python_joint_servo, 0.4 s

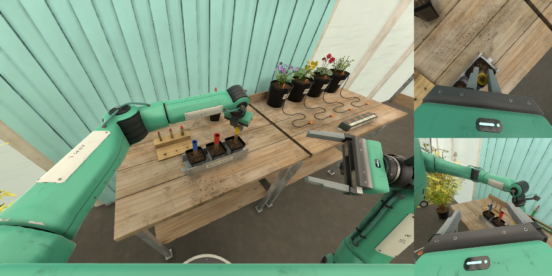R joints 10 21 39 141 -67 92 -42, 358 -259 352, 34 94 -7, 88 -30 37, 110. L joints 85 1 -85 74 -111 75 40, 674 -154 183, 34 -22 -92, -56 -83 -1, 21. Torso joints 688. Camera 137 -2 623, 72 0 -69, 0 -100 0
right.servo_j([0.171, 0.364, 0.687, 2.468, -1.168, 1.610, -0.727])
right.gripper.move(0.110)
left.servo_j([1.492, 0.023, -1.490, 1.294, -1.940, 1.306, 0.702])
left.gripper.move(0.021)
torso.move(0.688)

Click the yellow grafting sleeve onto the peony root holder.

right.servo_j([0.171, 0.364, 0.687, 2.467, -1.168, 1.610, -0.728])
left.servo_j([1.461, 0.023, -1.510, 1.288, -1.964, 1.276, 0.705])
left.gripper.move(0.000)
